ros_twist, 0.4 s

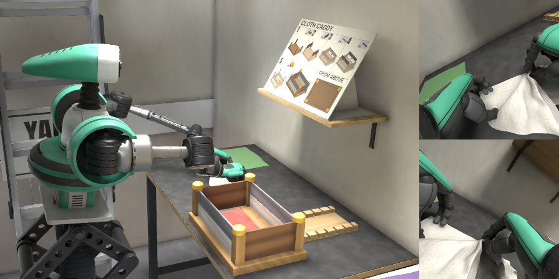R 630 105 836, 48 12 -87, 88 -7 47, 0, tips 14 39 125, 24 47 125, 7 49 126, -10 43 56, -22 42 51. L 613 230 817, 1 -24 -97, -100 0 -1, 40, tips 15 -19 124, 24 -74 125, 6 -74 125, -10 -40 66, -21 -39 60. Base. Camera -191 -1497 1660, 37 87 -34, 92 -39 2

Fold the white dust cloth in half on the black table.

right_twist: {linear: {x: 0.000, y: 0.000, z: 0.000}, angular: {x: 0.00, y: 0.00, z: 0.00}}
right_gripper: {position: 0.060}
right_thumb: {thumb_x: -0.011, thumb_y: -0.170, thumb_z: 0.046}
right_index: {index_x: 0.013, index_y: 0.131, index_z: 0.018}
right_middle: {middle_x: 0.006, middle_y: 0.130, middle_z: 0.021}
right_ring: {ring_x: 0.000, ring_y: -0.006, ring_z: 0.023}
right_little: {little_x: 0.001, little_y: -0.006, little_z: 0.014}
left_twist: {linear: {x: 0.000, y: 0.000, z: 0.000}, angular: {x: 0.00, y: 0.00, z: 0.00}}
left_gripper: {position: 0.044}
left_thumb: {thumb_x: 0.000, thumb_y: 0.000, thumb_z: 0.000}
left_index: {index_x: 0.000, index_y: 0.000, index_z: 0.000}
left_middle: {middle_x: 0.000, middle_y: 0.000, middle_z: 0.000}
left_ring: {ring_x: 0.000, ring_y: 0.000, ring_z: 0.000}
left_little: {little_x: 0.000, little_y: 0.000, little_z: 0.000}
cmd_vel: {linear: {x: 0.000, y: 0.000}, angular: {z: 0.000}}
